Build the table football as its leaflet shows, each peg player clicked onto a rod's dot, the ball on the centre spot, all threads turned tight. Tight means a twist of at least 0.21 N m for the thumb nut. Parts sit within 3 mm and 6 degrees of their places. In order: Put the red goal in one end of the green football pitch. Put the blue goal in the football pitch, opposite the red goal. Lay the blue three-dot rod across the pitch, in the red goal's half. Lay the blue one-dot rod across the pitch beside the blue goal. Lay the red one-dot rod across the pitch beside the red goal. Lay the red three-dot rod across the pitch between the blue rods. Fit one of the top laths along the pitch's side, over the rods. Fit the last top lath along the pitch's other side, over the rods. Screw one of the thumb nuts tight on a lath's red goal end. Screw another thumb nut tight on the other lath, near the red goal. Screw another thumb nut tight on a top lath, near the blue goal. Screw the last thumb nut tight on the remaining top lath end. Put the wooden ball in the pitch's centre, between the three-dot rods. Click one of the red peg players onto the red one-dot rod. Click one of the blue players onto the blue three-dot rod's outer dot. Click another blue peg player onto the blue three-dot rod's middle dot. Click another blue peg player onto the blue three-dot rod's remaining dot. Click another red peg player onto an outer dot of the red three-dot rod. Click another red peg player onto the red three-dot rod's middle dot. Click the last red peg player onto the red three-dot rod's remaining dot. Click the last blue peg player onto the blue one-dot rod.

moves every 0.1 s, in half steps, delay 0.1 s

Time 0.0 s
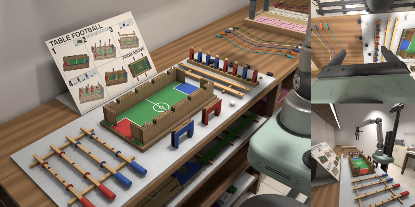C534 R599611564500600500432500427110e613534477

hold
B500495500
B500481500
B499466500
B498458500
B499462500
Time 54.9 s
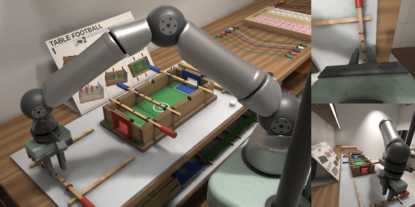C534 R422665408500600500430500428025e501570434

R502534498
R502526500
hold
hold
R500500500500500500475
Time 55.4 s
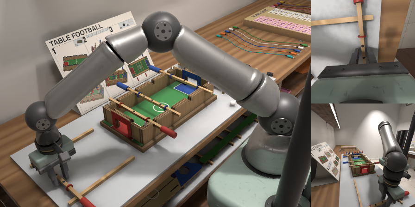C534 R422673409500600500430500429025e498573435

hold
hold
hold
hold
hold
R500480502
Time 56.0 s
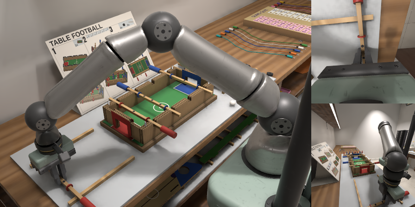C534 R422673409500600500430500429009e498573435

R505456505
R514430514
R528416528
R550420549
R568436567
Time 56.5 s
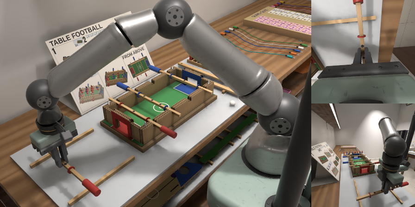C534 R427657413499600500430500428009e505565436

R578456580
R583474585e580452537
R586488589
R588492590
R587492586
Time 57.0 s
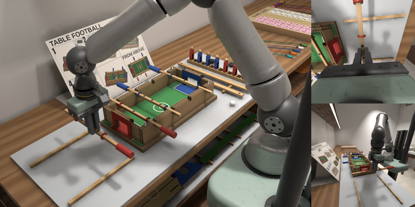C534 R449648436499600500430500428009e527550445

R586494589
R586494589
R586492589
R587492586
R586494589
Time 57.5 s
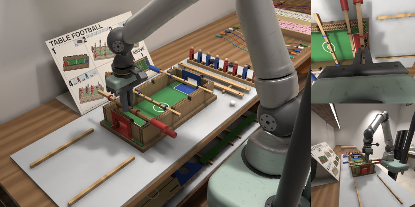C534 R472646460499600500430500428009e547541446

R586494589
R585492587e546488499
R587494586
R585498587
R576510580
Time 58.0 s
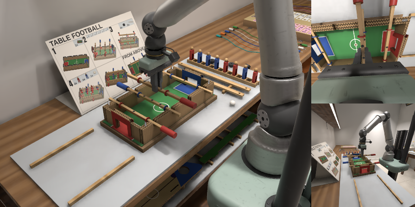C534 R496645484499600500430500428009e560537445

R566524567
R543534542
R521536521
R507522507
hold
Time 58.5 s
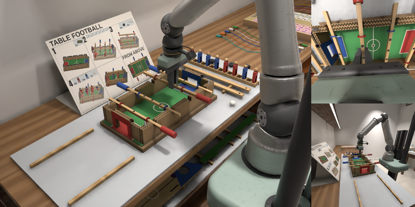C534 R509652497500600500430500428009e563538450

hold
hold
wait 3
R500514500
R498526498
R498528500
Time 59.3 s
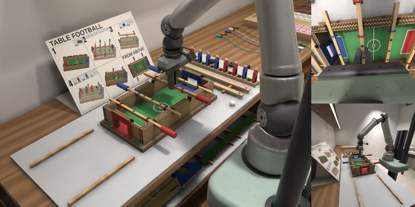C534 R509652497500600500430500429009e563538451

R500522500
R500520500
R500516500
hold
R500502500
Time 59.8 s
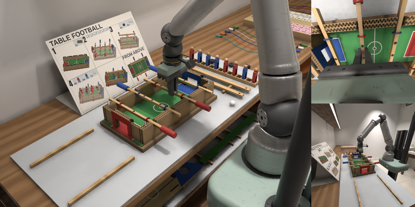C534 R508659497500600500430500429009e561540455

hold
hold
R500500500500500500513
hold
hold
hold
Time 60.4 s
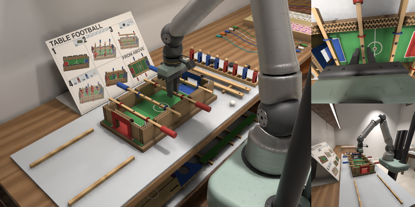C534 R508660497500600500430500428022e561540455

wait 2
R500480500
R502458502
R520436513
R543430530500500500504
R570448548
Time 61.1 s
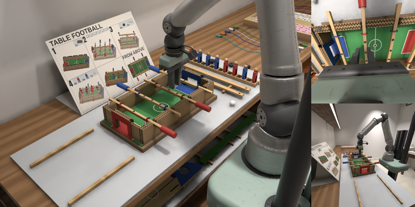C534 R511649499500600500430500428022e564538450

R588474566500500500505
R600494574
R601504572500500498503
R599516572e532512538
R597524569500500500500
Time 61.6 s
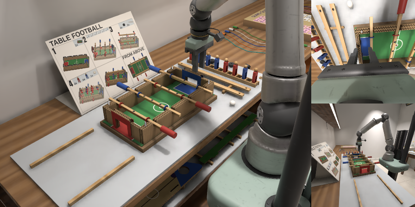C534 R534644515500600500430500428032e571537449

R586540562
R568552549
R543552530
R520542513
R503524504
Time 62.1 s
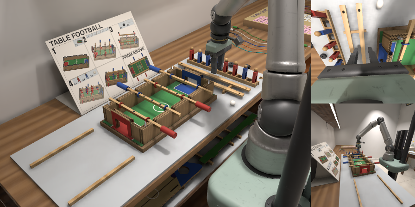C534 R555656530500600500430499428032e578542462

R500508500
hold
hold
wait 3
R500518500
R502538500
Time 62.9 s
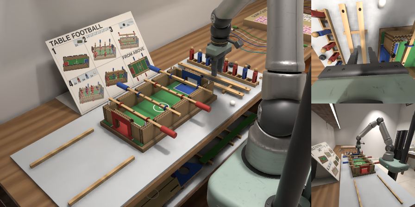C534 R555658530500600500430500428032e578543464

R502550500
R500552498
R500544500
R500530500
R500514500
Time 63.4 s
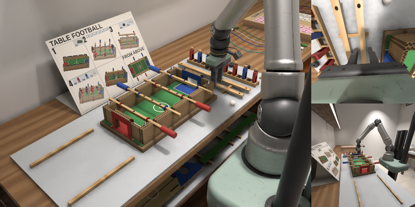C534 R555670530500600500430500428032e578547471

hold
hold
R500500500500500500469
hold
hold
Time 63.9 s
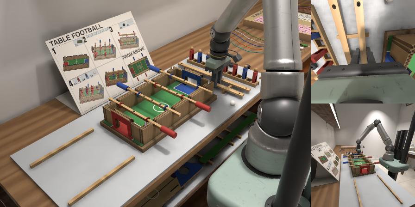C534 R555672530500600500430500428017e578548472

hold
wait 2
R500480498
R498456498500502500500
R489430495500506500500
R477412491500512500500
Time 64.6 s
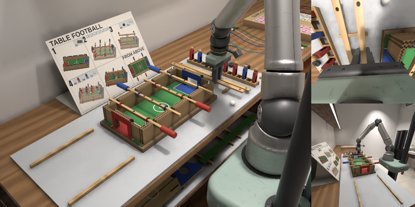C534 R554666530500600500429500429017e578546469

R453408483500524500500
R432416476500536500500
R412438466498546500500
R397460460498554500500
R391482459500558500500
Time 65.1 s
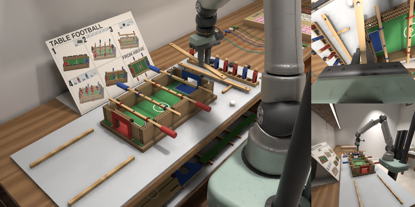C534 R537645523500600500411500455017e572539454

R389494458500560500500e467502499
R387498458500560502500
R387498458500560502500
R386498456500560502500
R389500458500560502500
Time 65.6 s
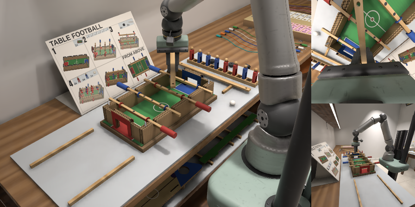C534 R506643511500600500401500510017e561540453

R389500458500560500500
R389500458500560500500
R398504462500556502500
R410510467500548502500
R440520476500532502500
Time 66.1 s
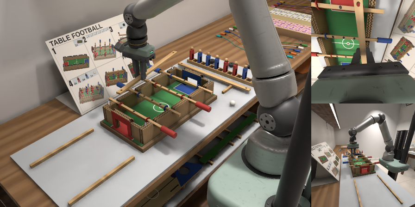C534 R477643500500600500421500561017e546544455

R468526486500518500500
R490518497
hold
R500500500
hold
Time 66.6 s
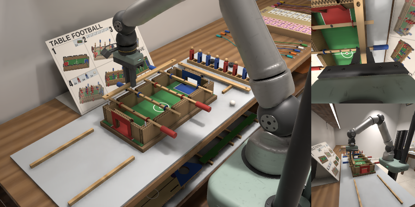C534 R470648498500600500428500570017e539547456

hold
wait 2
R500512500
R502526500
R500528500
R500522500
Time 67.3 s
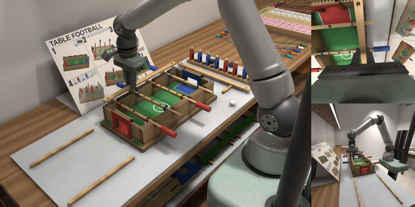C534 R470651498500600500428500570017e538548456

R500520500e499506510
R500518500
R500510500
hold
hold
R500502500500500500511
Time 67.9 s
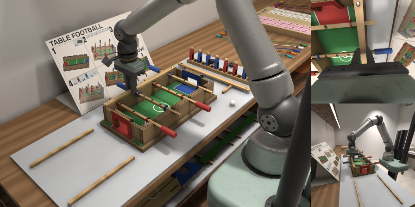C534 R470655498500600500428500570017e537550458

hold
hold
hold
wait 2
R507484503500498500500
R517466508500492500500
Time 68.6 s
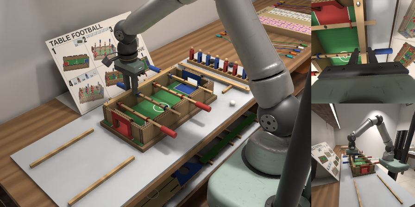C534 R470655498500600500428500570028e537550459

R545462520500478500500
R574468534500464500500
R595482543500454500500
R606494545500450500503
R610502549500448500500
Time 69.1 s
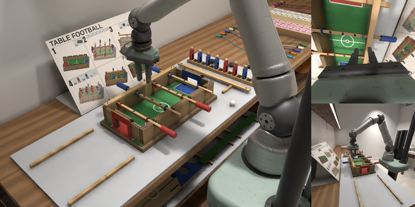C534 R485647504500600500413500549028e548544457

R610502549500446500500
R608504549500446500500
R610504549500446498500e552494511
R610504549500448498500
R610504549500448498500
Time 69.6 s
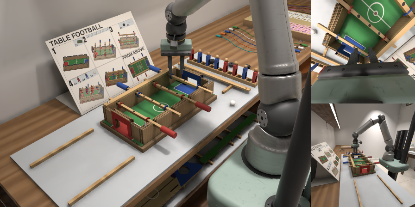C534 R515648518500600500400500501031e563541458

R608504547500446500500
R608504549500446500500
R608506549502448500500
R606510547502448498500
R595522543500452498500
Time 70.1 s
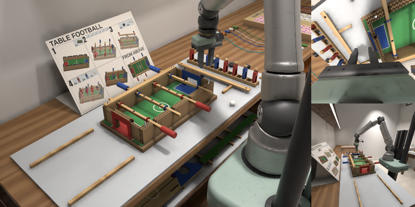C534 R545649531499600500412499453031e575542461

R580534537500460500503
R552538521500476500500
R523534509500488498500
R505522503
R502508502502500500500
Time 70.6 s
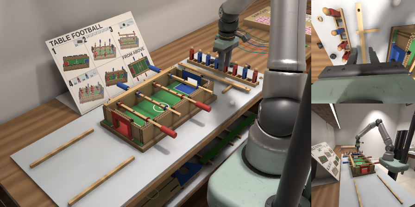C534 R563658539500600499430499429034e583546468

hold
hold
hold
hold
hold
R500518500e508508511
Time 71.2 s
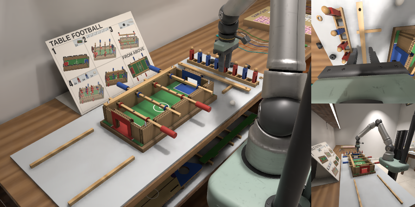C534 R563659539500600500430500429034e583546469

R500536500
R500550500
R500552498
R500544500
R500530500
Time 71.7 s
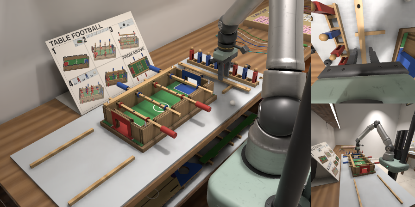C534 R563670539500600500430500429034e584550474

R500514500
hold
hold
R500500500500500500466
hold
hold
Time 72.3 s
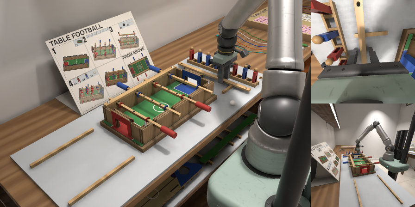C534 R564672539500600500430500429034e584552476

hold
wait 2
R500480498
R495456495500502500500
R488430484500510500500
R476416471500518500500
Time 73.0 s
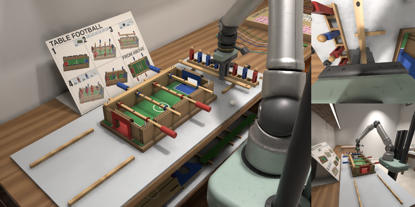C534 R563668539500600500430500429017e584549473

R458418449500530500500
R441430430498542500500
R431450417498550500500
R424468410498556500500
R422480408498558500500
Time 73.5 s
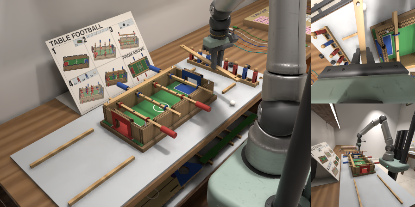C534 R553649526500600501413500451017e576538453

R422486406500558500500
R422486406500558502500
R422486406498558502500
R424486408498558500500
R422488406500558500500
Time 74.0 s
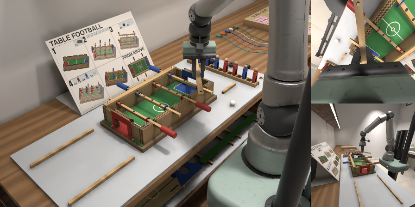C534 R529643498500600500400500509017e569533435

R422488406500558502500
R422490408498556502500
R429504415498552500500
R439520426498546500500
R459530453500530502500
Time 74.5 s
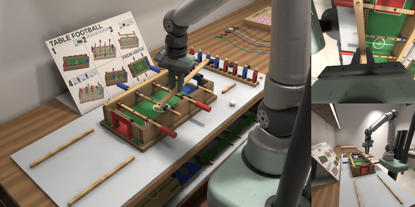C534 R509641473500600500419500558017e568532426

R481532479500514502500
R495522493
R498508498500502500500
hold
hold
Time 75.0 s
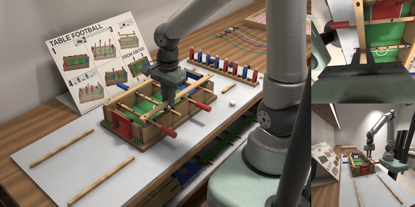C534 R503648466500600500428500570017e565533430

hold
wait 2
R500514502
R500526502
R500526502e494506527
R502522500
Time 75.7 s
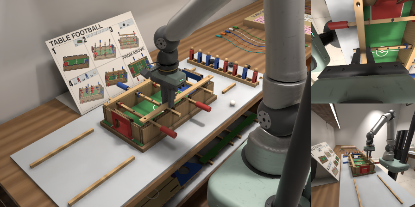C534 R503650466500600500429500570017e563534432

R502520500
R500518498
R500510500
hold
R500502500
